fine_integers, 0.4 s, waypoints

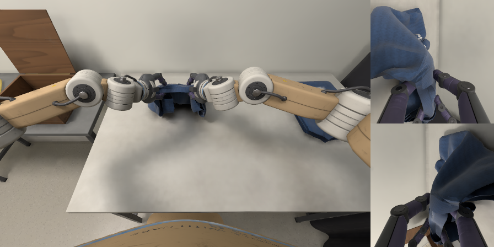R 572 -17 176, 78 34 -53, -56 0 -83, 0, tips 0 -7 147, 0 10 148. L 572 81 174, 78 -35 -53, 56 0 83, 0, tips 0 7 147, 0 -10 148. Base. Head 0 53. Camera 97 0 564, 60 0 -80, 0 -100 0
57171,-1726,17562,-16752,13917,-5489,34,0,-695,14740,0,999,14802,57236,8108,17399,16765,13875,5375,44,0,743,14665,0,-961,14785,0,0,0,-23,9215

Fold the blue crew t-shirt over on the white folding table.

53430,-1751,14026,-16770,13836,-5406,0,0,2668,12418,0,-3766,11136,53426,8130,13864,16801,14043,5264,0,0,-2550,12432,0,3716,11207,36,18,1,-31,9215
